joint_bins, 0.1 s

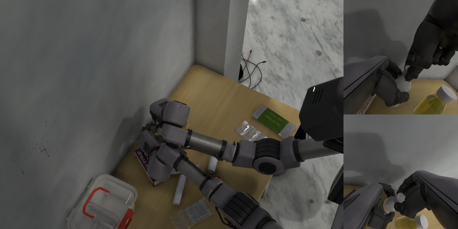R joints 51 -19 51 -39 -77 46, 712 -140 125, 0 0 -100, 83 -56 0, 19, tips 15 31 123, 22 64 124, 5 64 124, -12 43 55, -28 40 50. L joints 54 -21 30 37 -39 8, 713 -139 74, -4 -82 -57, -100 6 -1, 38, tips 14 -20 124, 23 -73 125, 5 -73 125, -12 -43 55, -28 -40 51. Torso joints 359. Base. Camera 231 619 1600, 26 -46 -85, -90 -44 -4

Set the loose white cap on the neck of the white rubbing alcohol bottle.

128 128 128 128 128 128 10 127 122 131 128 131 129 128 131 129 128 128 128 128 128 128 128 128 128 128 128 128 61 128 128 128 128 128 128 128 128 128 128 128 128 128 128 128 128 128 128 128
